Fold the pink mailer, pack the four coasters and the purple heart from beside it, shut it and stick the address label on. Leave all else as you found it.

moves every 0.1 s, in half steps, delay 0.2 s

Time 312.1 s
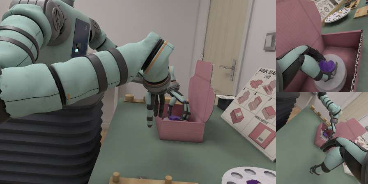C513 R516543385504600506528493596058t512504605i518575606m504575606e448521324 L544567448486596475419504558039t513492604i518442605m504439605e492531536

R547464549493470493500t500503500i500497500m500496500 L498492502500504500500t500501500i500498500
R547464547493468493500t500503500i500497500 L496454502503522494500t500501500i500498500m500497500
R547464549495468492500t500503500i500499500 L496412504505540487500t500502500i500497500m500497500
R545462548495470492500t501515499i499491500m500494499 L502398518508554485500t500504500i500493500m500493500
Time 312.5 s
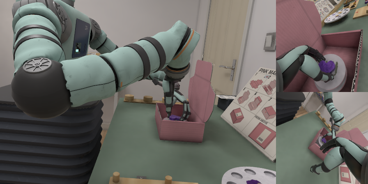C513 R527537394507600502507497600052t513507605i518571606m504570606e469517330 L544563448487596477423505564043t513494604i518440605m503438605e494528537

R545464548495470492500t500500499i500501500m500499500 L508398533510564481500t500502500i500490500m500493501
R547464547495468492500t501512499i500492499m500496499e575482559 L511406551510570479500t500499500e522438518
R547466547495468492500t500494500i500503499m499503500 L515414563512574479500t500496500e517446512
R549468547493470491500 L517422571512574479500m500499500
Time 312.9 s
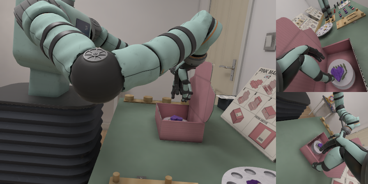C513 R539529406512599501479502598038t513515604i518566605m504567605e486512341 L546540457494599491467507594053t513496604i518430605m503430605e500513541

R551468545493470491500 L518428573512574479500
R551470543495470492500i500502500m500501500 L523432568512576479500t499498500
R554476539495470492500 L530440557512576477500
R560482534495470492500 L550458531512572477500
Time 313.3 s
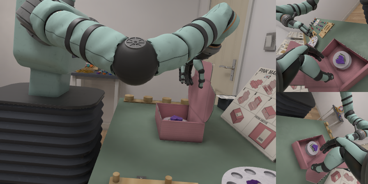C513 R551523416517599500457507590048t513509604i518570605m503570605e500505355 L552526472509600499524499597051t513493604i518430605m503430605e504502543

R559488528495472492500 L563474505512566481500
R536494516495484494500 L542486496509542487500
R508498503498496496500 L512492497
hold
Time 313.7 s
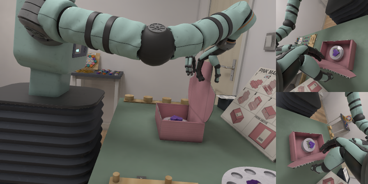C513 R562521421519598500443511581048t513509604i518570605m503570605e508497370 L562522475520598499558489581050t512492604i518430605m503430605e510493531

hold
hold
hold
R500498500
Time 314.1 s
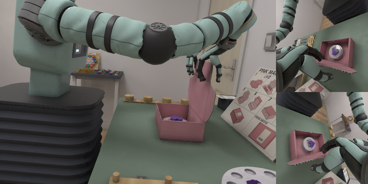C513 R561521421521598500443512581048t513509604i518570605m503570605e508497370 L562521475521598499558488580050t512492604i518430605m503430605e510493531

R500498500 L500498498
hold
hold
hold
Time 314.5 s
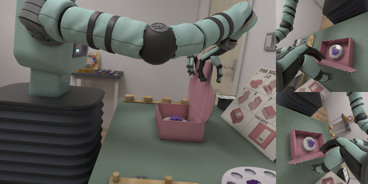C513 R562522421521598500443512581048t513509604i518570605m503570605e508497370 L562522474521598499558488580050t512492604i518430605m503430605e511493530

Le502492498
Le502474504
Le501462508
Le501458506
Le500456504
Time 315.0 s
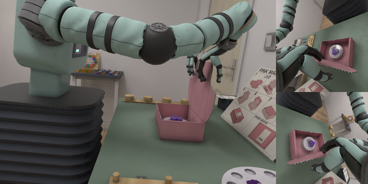C513 R562522421521598500443512581048t513509604i518570605m503570605e508497370 L562522474521598500558488580050t512492604i518430605m503430605e511488532

Le500460500
hold
hold
hold
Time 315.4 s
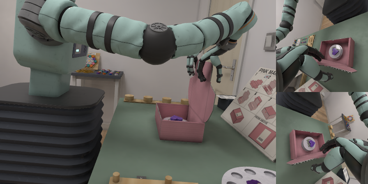C513 R562521421521598500443512581048t513509604i518570605m503570605e508497370 L562521474521598500558488580050t512492604i518430605m503430605e510480533

hold
R496522500500496500500t500505500i500495500m500496500 L496522502502504500500t500495500i500504500m500505500
R496546498500494500500t500506500m500495500 L496546504502506500500i500505500
R498542496498494498500i500495500m500495500 L497544506500506500500t500495500m500505500
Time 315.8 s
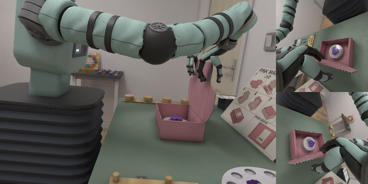C513 R561524421520598500442512581047t513509604i518569605m503569605e508498370 L562524475521598500559488580049t512492604i518430605m503430605e510482533

R495528494t500504500i500495500m500495500 L495528507t500496500i500505500m500505500
R489512495504516500500t500504500i500495500m500495500 L488512505498484500500t500496500i500505500m500505500
R483500496510540501500i500496500m500495500 L484500504492460499500t500496500i500505500m500505500e484500544
R480494500512554499500t499504500i500496500m500495500 L482494502488446499500t500496500i500505500m500505500
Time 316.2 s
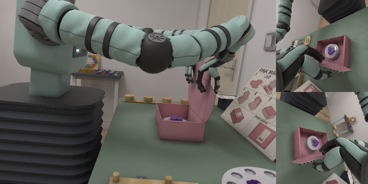C513 R561531420521598500444512582034t513515605i518562605m503562605e506504369 L562531476520598500557488581037t513486604i518437605m504437605e509486536

R482494504512560499500t500499500i500496500m500495500e470542463 L482492498486440499500t500496500i500505500m500505500
R485494506514560501500i500496500m500494500 L483492494486440499500t501496500i500505500m500506499
R487494509514554501500i500496500m500494499 L485494492488446501500t502495500i500506500m500507499
R489494511510542499500i500496500m499493499 L489494489490458501500t503494500i500506500m499507499
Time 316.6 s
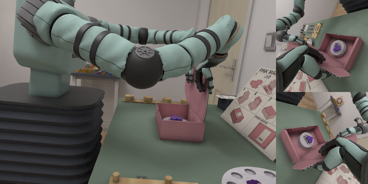C513 R557531420521598499485504599031t509514604i518557605m504559606e499512359 L558531475521598500517496598031t509485604i518443605m504440606e503485548

R489496511506528499500i500496500m499493499 L489496487492472501500t504499500i500506500m499507499
R491496511504514500500i500496500 L491496487496486500500i500506500m499506500
R493498511t504503500i500496500m500494500 L493498489i500506500m500506500
R495498509t504503500i500496500m500495500 L493498493i500506500m500505500
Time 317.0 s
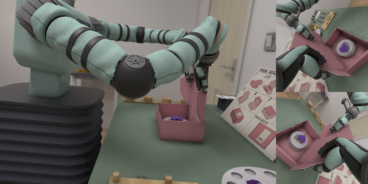C513 R556530423521598500508499600028t509511604i518552605m504551605e496515356 L556530473520598500495501600026t510487605i518450606m503448606e501483551

Ri500495500m500495500 Lt503496500i500506500m500506500
R496496500t503504500i500495500m500494500 L496496500i500506500m500506500
R496496498t503504500i500495500m500494499 L496496502m500506499
R496496498i500495500 Lt502490499i500505498m500502499
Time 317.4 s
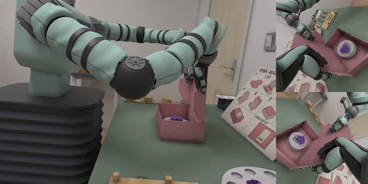C513 R555531423521598500508498600026t510509604i518548605m504547606e496516356 L556531472520598500494501600022t510489605i518456606m504454606e501483551

Rt503506500i500497500m500499499 Lt503479496i499509496m500503497
Rt503516498i500494497m500497498 Lt504471492i498513493m500505496
Rt504527495i499489494m500494496 Lt504471491i499510493m500506496
Rt505532492i499487492m500492496 Lt504474491i499509494m501509496
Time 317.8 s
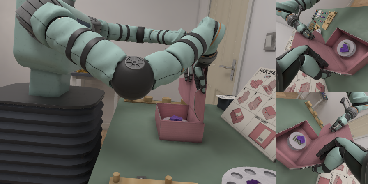C513 R555531423521598500507498600020t510510604i518542605m504543605e496515356 L556531473520598500495501600004t511479604i517468601m504458603e501483552

Ri499491495 Lt504476492i498510494m501509497
Rt503523492i499493497m500493498 Lm500506499
Ri499492498m501492498 Li498512493m498504499
Rt502521493i499491497m500492497
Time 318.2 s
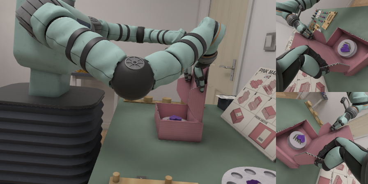C513 R555531423521598500508498600000t512524603i517534600m504538603e496516356 L556530473520598500494501600000t511476603i517468601m506462603e501483552

R492498505500502496500t503523492i498490495m500492496 L493498495500500496500
R481502514499506488500t503526491i498489493 L484500486499500488500t505476491
R468506519500506480500 L474506481498500478500
R457514515501502470500t504528490m501495498 L461512488499500470500
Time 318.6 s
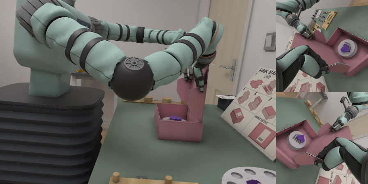C513 R554531424525597499510499599000t512522604i517531601m504534603e495517355 L555531472524597500494502600000t511477604i517468601m503463603e500483552

R458516506501500470500m500498499 L459514494499500470500m501500500
R474508505500500484500 L476508497498502482500
Lt502476491m501502499
L500500496
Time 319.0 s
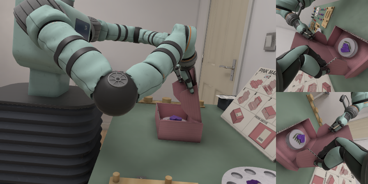C513 R547533425542591498511496599000t513522604i517532601m504533602e488524352 L549533470543590499495503600000t513477604i517467602m504465602e496484558

hold
hold
hold
R472520503500500478500e462546500 L474518499500502478500
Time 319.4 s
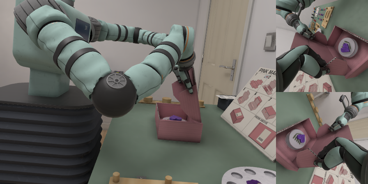C513 R547533426542591498511497599000t513522604i517532601m504533602e488524352 L549533470542591499495503600000t513477604i517467602m505466602e496484558

R446538502497500456500e419582494 L450536501499504456500t501476491m499500499
R440546504497500450500t502527490 L442544500497504450500
R448550505499500450500 L447548497495502448500
R456552505499500450500 L455550497497500450500
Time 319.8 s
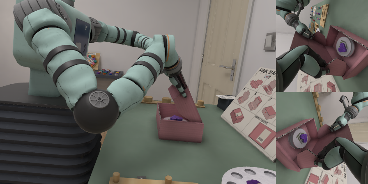C513 R539539426564577497511495599000t513523604i517533602m504533602e474538351 L541539471564577498497505600000t512477604i517467602m504465601e490494563

R464554502497500452500 L464550498497500452500
R472552503497500456500i498488492m500498499 L472548497497500456500
R478546502498500462500 L477542496498500460500
R484536502499500470500 L486532497499500468500
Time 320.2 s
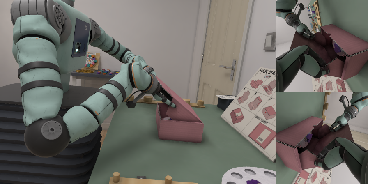C513 R532550426589546496508492599000t512523604i517533602m504533603e449551352 L534551471588547497500508600000t512477604i517467602m504465601e476519565

R490526503500500480500 L490524497498500478500t500476491i498513492m500501500
R492514503501498490500 L494514497499500488500
hold
R498502502500500500500
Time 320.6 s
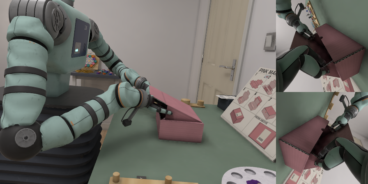C513 R531554426594534496507492599000t511523604i517533602m504534603e439554354 L533555471594534496501508600000t511477604i517467602m504465601e466531563

hold
hold
Rt503521494i498490494
Rt501507499i499497499m500499500
Rt500499500i500501500m500501500
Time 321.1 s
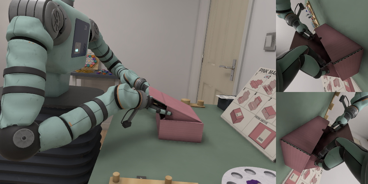C513 R531554426594534496507492599000t511523604i517533602m504534603e438554354 L533555471594534496501508600000t511477604i517467602m504465601e466531563

Ri500502500m500502500
Rt501500499i500504501m500503500
Rt501500499i500504500m499503500 L498498496
Rt502498499i500509501m499508501
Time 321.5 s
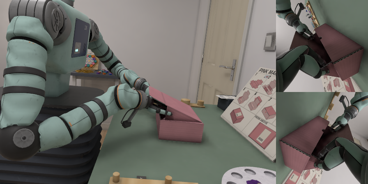C513 R531555426594534496507492599004t510518604i517534602m504535603e438554354 L533555471594534496501508600000t511477604i517467602m503465601e466531563

Rt503495500i501519503m499516502
Rt504491500i501522503m498525503
Rt504486500i500523503m500524502
Rt503481499i500524501m501522501
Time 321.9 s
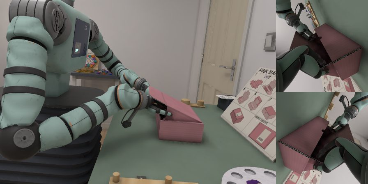C513 R531555426594534496507492599027t511511604i518551604m502550605e438554354 L533555471594534496501508600000t510476604i517467602m503465602e466531563

Rt500484500i500523501m502521500 Lt502477492i498514491
Rt499485498i500522500m501521500
Rt499486495i500519497m501521498
Rt499486492i500517493m500519495
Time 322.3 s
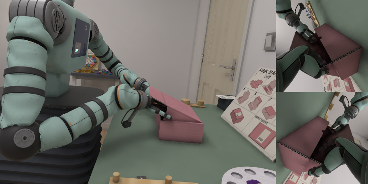C513 R531555426594534496507492599070t514493604i518576606m503574606e438554354 L533555471594534496501508600000t510476604i517467602m503464602e466531563

Rt501486491i500515492m500516493
Rt499492494
Rt500498498i500506496m500506497
R494496499t499501501
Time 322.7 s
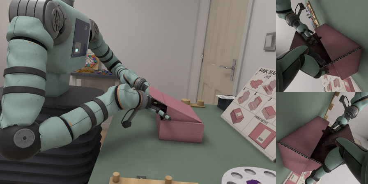C513 R531555426594534496507492599081t513477596i518597600m503597601e438554354 L533555471594534496501508600000t510476604i517467602m503464602e466531563

R470492501t500503503
R446488506500502500500
R444490506t500502501
R453494497 Lm501503499
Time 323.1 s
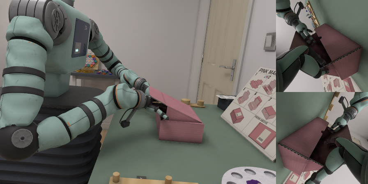C513 R525554427594534496508492599081t513478597i518600597m503601599e433554355 L533555471594534496501508600000t510476604i517467602m503464602e466531563

R472496459 Lt502481494i498513492m501502499
R487498419 Lt501484495i498511493m501501499
R493500396 Lt501485496i498510494m500499500
R494496390 Lt501482494i498512492m499500500
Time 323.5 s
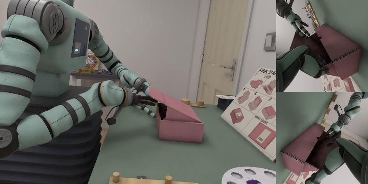C513 R518553421594534495508492599081t513479597i518600597m503601599e425549346 L533555471594534496501509600000t510476604i517467602m504464602e466531563

R505488393502504504500 Lt502479493i498513492m500501500
R518480404503510510500 Lt502477492i497514491m500503499
R535472432508524521500e516478480 Lm501504498
R548466461512536535500e545524511 Lt503475491i497516490m500506498
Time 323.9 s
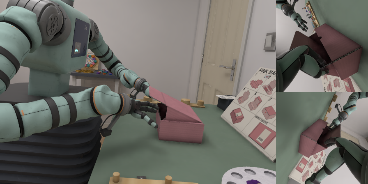C513 R519552397593537494509491599081t513479597i518600597m503601599e422530328 L532555471594534496501508600000t510476604i517467602m504464602e466531563

R551464485514542541500e577542526
R552464497516544541500
R551466503517542543500 Lm500504498
R549468507515542543500
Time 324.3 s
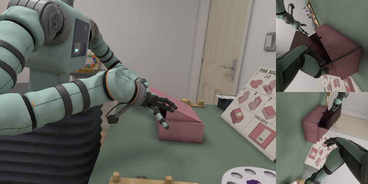C513 R529546389576561476538488592081t512479597i518600597m503601599e437536332 L532555470594534496501508600000t510476604i517468602m505465603e466531563

R549472509515542543500
R550474513515542543500 Lm501506495
R546480517514542541500
R544484519514542541500
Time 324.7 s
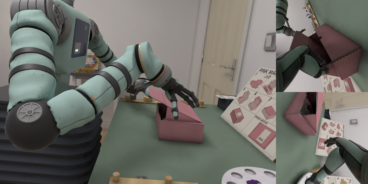C513 R541541390537586465571498571081t512479597i518600597m503601599e465535341 L533555470594534496501508600000t510476604i517468602m503465603e466531563

R543492524516542541500 Lm501505497
R541500530516542541500
R538508538516540541500
R537514542516540541500 Lm501507496
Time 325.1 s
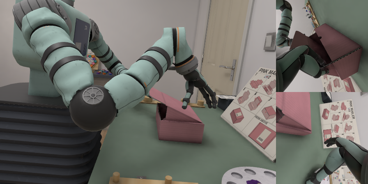C513 R548540395502595469586514549081t512479597i518600597m503601599e485527351 L533555470594534496501508600000t510476604i517467602m504465603e466531563

R535518543516540541500
R531518545514538539500
R520514556507524529500
R507510570500508520500e531484569
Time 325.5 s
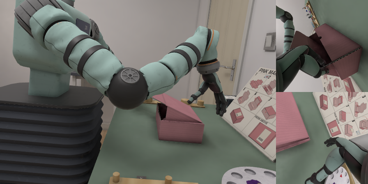C513 R556544405463592485589539524081t512479597i518600597m503601599e498519364 L533555471594534496501508600000t510476604i517467602m504465603e466531563

R498516579497502514500e524494572
R491522583497500510500
R486530580499500510500
R485536570499500510500
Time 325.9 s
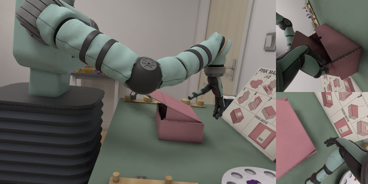C513 R557547421448584488582554518081t512479597i518600597m503601599e504516380 L532555471594534496501508600000t510476604i517467602m504465603e466531563

R481534550499500506500
R479524532
R482512516
R486502503
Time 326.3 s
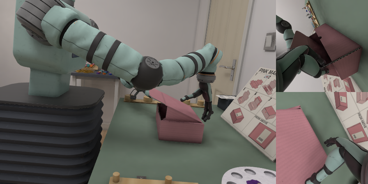C513 R553556435442581487579559517081t512479597i518600597m503601599e504518389 L533555471594534496501508600000t510476604i517467602m504465603e466531563

hold
Lt504478493i498514491m501506496
R498496498 Lt503482495i498511493m500505497
Li498512493
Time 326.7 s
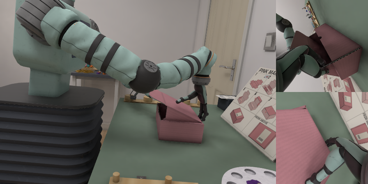C513 R551556436443581487579559517081t512479597i518600597m503601599e504519388 L533555471594534496501508600000t510476604i517467602m504465603e466531563

Lt503478493i498513492m501506496
Lt504475491i497515490
R498496498
Lm501508495
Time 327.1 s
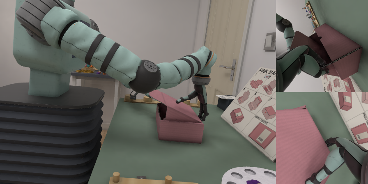C513 R551556436443581487579559517081t512479597i518600597m503601599e504519388 L533555471594534496501508600000t510476604i517467602m504465603e466531563

Lt504475490m501508494
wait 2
R496496498 Lt502487497i498508496m500504498
Lt500500501i500501500m500500501
Lt500501500i500499500m500499500
Lt500501500i500499501m499498500
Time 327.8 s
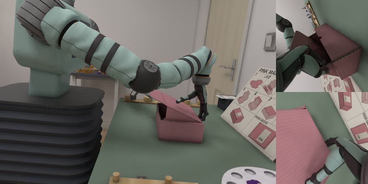C513 R551556436443581487579559517081t512479597i518600597m503601599e503519388 L532555471594534496501508600000t510476604i517467602m505465603e466531563

Lt500501499i500498501m499498499
Lt500502499i500498501m500497500
Lt502506500i500486502m500488501
Lt502504500i500484503m500485502
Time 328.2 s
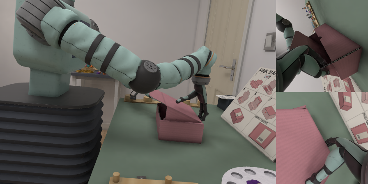C513 R551556436443581487579559517081t512479597i518600597m503601599e503519388 L533555471594534496501508600004t510479604i517464603m504462603e466531563

Lt502500500i500484502
Lt501497500i500491500m500493501
Lt501495500
Rt501500500 Lt501495500
